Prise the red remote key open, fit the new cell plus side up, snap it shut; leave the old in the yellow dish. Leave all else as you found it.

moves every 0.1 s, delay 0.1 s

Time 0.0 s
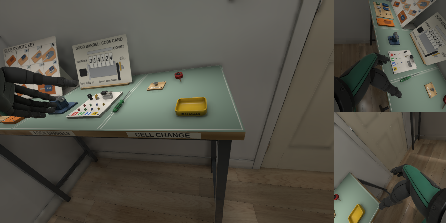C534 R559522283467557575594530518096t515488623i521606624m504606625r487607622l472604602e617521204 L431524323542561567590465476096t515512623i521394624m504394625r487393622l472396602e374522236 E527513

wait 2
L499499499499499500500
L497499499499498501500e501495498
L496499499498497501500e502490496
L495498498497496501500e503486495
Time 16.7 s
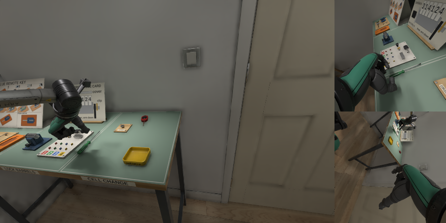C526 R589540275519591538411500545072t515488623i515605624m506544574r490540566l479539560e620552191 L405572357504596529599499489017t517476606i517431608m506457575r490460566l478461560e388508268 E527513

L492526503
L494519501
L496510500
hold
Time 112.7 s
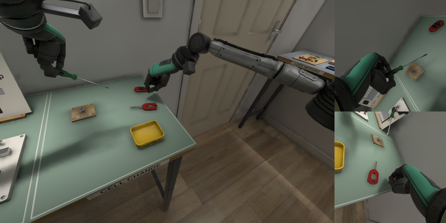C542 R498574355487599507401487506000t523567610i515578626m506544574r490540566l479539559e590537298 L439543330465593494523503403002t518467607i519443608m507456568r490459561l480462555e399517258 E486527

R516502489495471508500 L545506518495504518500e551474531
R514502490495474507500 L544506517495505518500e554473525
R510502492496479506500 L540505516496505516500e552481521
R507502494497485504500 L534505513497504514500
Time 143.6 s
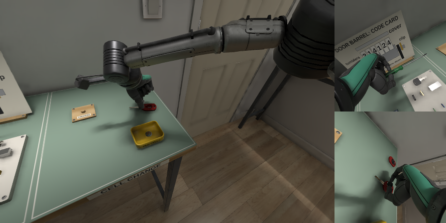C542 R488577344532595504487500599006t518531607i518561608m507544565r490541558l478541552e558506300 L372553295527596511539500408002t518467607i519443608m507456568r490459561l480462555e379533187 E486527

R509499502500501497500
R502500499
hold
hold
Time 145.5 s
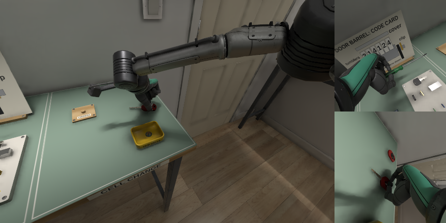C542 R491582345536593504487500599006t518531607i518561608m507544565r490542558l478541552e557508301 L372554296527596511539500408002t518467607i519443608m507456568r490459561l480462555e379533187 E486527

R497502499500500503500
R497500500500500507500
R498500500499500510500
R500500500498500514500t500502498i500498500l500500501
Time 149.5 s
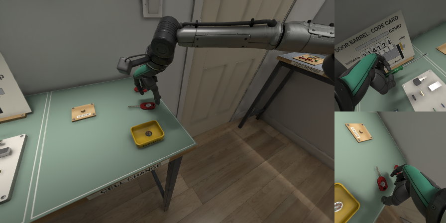C542 R491570345519598504423512563047t515504623i515589624m507543574r490540566l478539560e580512298 L372554296527596511539500408002t518467607i519443608m507456568r490459561l480462555e379533187 E486527

R511499503496470497500
R510499503496470497500
R510500503496470497500e499510503
R510500502496472497500
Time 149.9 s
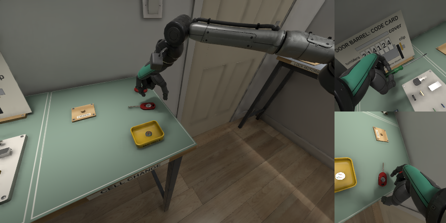C542 R495570346521598506404519521047t515504623i515589624m506543574r490540566l478539560e582518299 L372554296527596511539500408002t518467607i519443608m507456568r490459561l480462555e379533187 E486527

R510500502496474497500
R508499502497478498500
R506500502498483499500
R503500501499489499500
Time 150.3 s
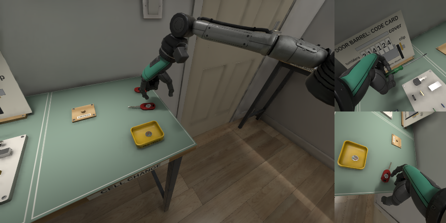C542 R498570347521597508403522492047t515504623i515589624m506543574r490540566l478539560e580521301 L372554296527596511539500408002t518467607i519443608m507456568r490459561l480462555e379533187 E486527

R502500500
hold
hold
hold
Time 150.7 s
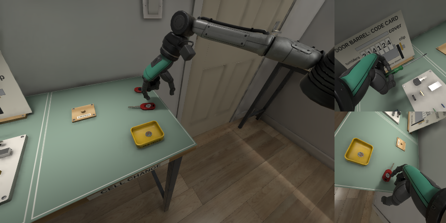C542 R499570347521597509404522486047t515504623i515589624m506543574r490540566l478539560e579521301 L372554296527596511539500408002t518467607i519443608m507456568r490459561l480462555e379533187 E486527

R502505500
R504511501
R504514501
R503513500
R501509499
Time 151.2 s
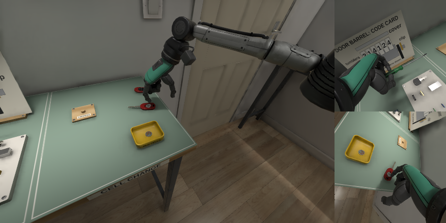C542 R500574348521597509404522486047t515504623i515589624m506543574r490540566l478539560e580524301 L372554296527596511539500408002t518467607i519443608m507456568r490459561l480462555e379533187 E486527

R500506500e500499500
R498504500
R497503499
R498504499499499499500i500502501
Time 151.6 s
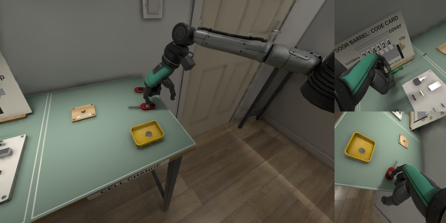C542 R500576348521597509403522486047t515504623i515588624m506543574r490540566l478539560e580523301 L372554296527596511539500408002t518467607i519443608m507456568r490459561l480462555e379533187 E486527

R499506500
R500507500
R500508500500500499500i500504500
R500508500i500505500
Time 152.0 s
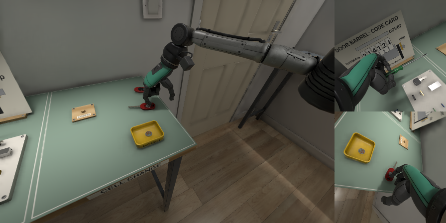C542 R499577348520598509403521485046t515504623i515586624m506543574r490540566l478539560e580524302 L372554296527596511539500408002t518467607i519443608m507456568r490459561l480462555e379533187 E486527

R501510500
R501511500i500507500
R501513500i500508500
R500515500i501509500
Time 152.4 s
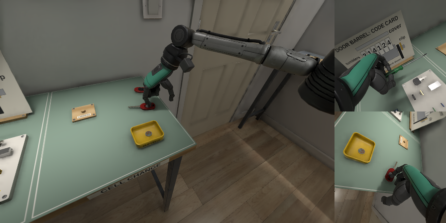C542 R499577348519598509403520485045t515504623i515585624m506543574r490540566l478539560e580524302 L372554296527596511539500408002t518467607i519443608m507456568r490459561l480462555e379533188 E486527

R501516501i501510500
R501517501i501511500
Ri501513500
Ri501514500
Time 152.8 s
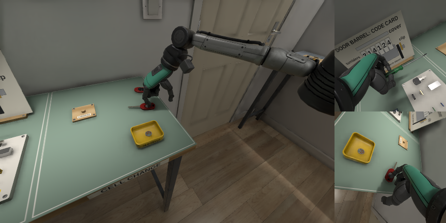C542 R498577348517598510403519485045t515504623i515584624m506543574r490540566l478539560e580525302 L372554296527596511539500408002t518467607i519443608m507456568r490459561l480462555e379534188 E486527

Ri501516500
hold
R502514500i501518499
R502509500i501518499
R502505500i501519499
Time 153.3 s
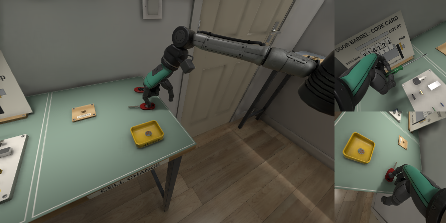C542 R499577348518598509403519485046t515504623i515587624m506543574r490540566l478539560e580525302 L372554296527596511539500408002t518467607i519443608m507456568r490459561l480462555e378533188 E486527

R501502500i502517498
R500500500
R500498500i501506499
R500495500i501500500
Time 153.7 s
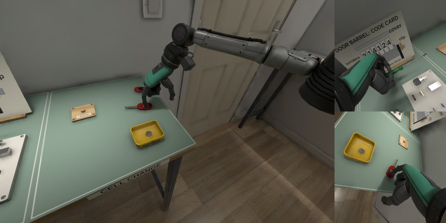C542 R500576347521597509404522485054t515504623i516604623m506543574r490540566l478539560e580524301 L372554295527596511539500408002t518467607i519443608m507456568r490459561l480462555e379533187 E486527

R500492499i499494501
R499488501t499500500i499488501
R496485503t500500499i499489501e492490501
R495486504t501500500i499492501
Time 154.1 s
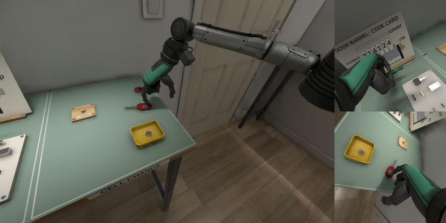C542 R499572348521597509404522485049t514504623i515593624m506543574r490540566l478539560e579522301 L372553296527596511539500408002t518467607i519443608m507456568r490459561l480462555e379533187 E486527

Rt501500500
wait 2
R500500500t499500500
hold
R499498500501503500500t500503496i500494491
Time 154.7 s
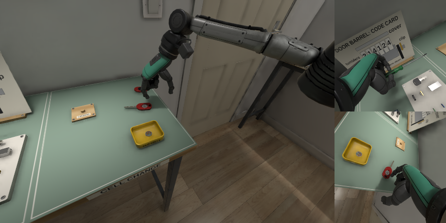C542 R498570348521597509404523485047t515504623i515589624m506543574r490540566l478539560e577520302 L372554295527596511539500408002t518467607i519443608m507456568r490459561l480462555e379533187 E486527

R499495501501508500500t500508489i501489483
R498494504503513501500t502511487i501491489
R495497508504518501500t500510497i501494500m500500499r500500499l501500499
R492501511505523502500t500500497i500500497m500500501r500501500l501500500
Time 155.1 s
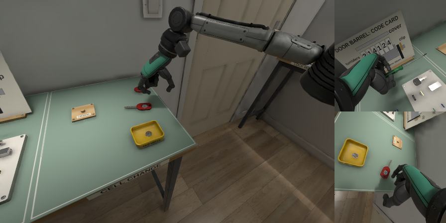C542 R497568350522597509403522502031t516515612i516579613m506543574r490540566l479539560e578519301 L372554296527596511539500408002t518467607i519443608m507456568r490459561l480462555e379533187 E486527

R489504515505527502500t499501497i500500498r500501500
R487506517506529502500t500511494i501491495m500500499r500500499l500500499e491490500
R486506518507530502500t500499496i500501497m499500500r500499500l500499500e487487500
R487506517507530502500t500501500i500498499m500500499
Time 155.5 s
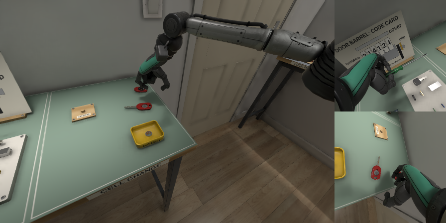C542 R493570356523597507409519536024t515520610i516574610m506543574r490540565l479540559e575515301 L372554295527596511539500408002t518467607i519443608m507456568r490459561l480462555e379533187 E486527

R487506518506530502500t501495498i500505499m500500501r500500501l500500501
R487506518506529502500i500502499
R487506518507529501500i500502499
R487506517507530501500e468493501
